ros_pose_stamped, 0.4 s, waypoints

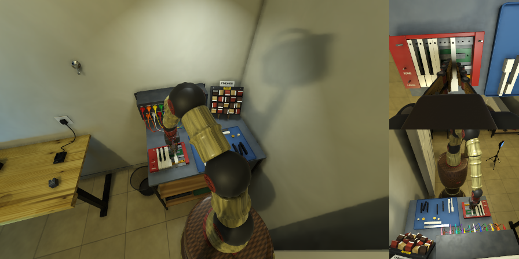R 581 -37 77, 0 0 -100, -32 -95 0, 11. Base. Camera 43 149 963, 54 -36 -76, -55 -84 0
pose: {position: {x: 0.5810, y: -0.0370, z: 0.0765}, orientation: {x: -0.987, y: 0.161, z: 0.000, w: 0.001}}
gripper: {position: 0.0112}
base: {forward: 0.0000, left: 0.0000, turn_left: 0.000}

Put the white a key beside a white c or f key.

pose: {position: {x: 0.5815, y: -0.0398, z: 0.0765}, orientation: {x: -0.987, y: 0.158, z: 0.000, w: 0.000}}
gripper: {position: 0.0083}
base: {forward: -0.0003, left: -0.0007, turn_left: 0.000}
